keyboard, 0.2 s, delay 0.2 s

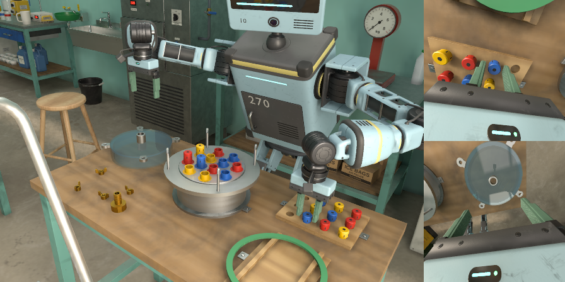R -238 426 1294, 0 100 0, -79 0 62, 110. L 277 633 848, -1 100 0, -79 -1 61, 37. Base. Camera 1522, 1 43 90, 100 -1 0

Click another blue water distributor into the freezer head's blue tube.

L> x22
